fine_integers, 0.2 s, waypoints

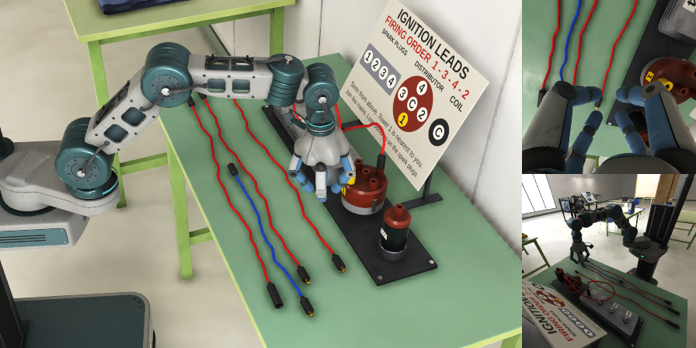R 701 -99 165, 8 1 -100, 98 -17 8, 36, tips 0 -28 158, 27 0 157, 0 27 158, -28 0 158. Base. Camera 477 -1246 1204, 6 75 -65, 100 -8 0
70068,-9934,16478,23676,19961,1071,3613,0,-2767,15767,2722,0,15732,0,2746,15778,-2752,0,15773,0,0,0

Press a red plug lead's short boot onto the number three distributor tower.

71755,-14076,8478,26798,16102,9,3606,0,-2748,15682,2726,0,15782,0,2743,15783,-2745,0,15778,10,1,-5
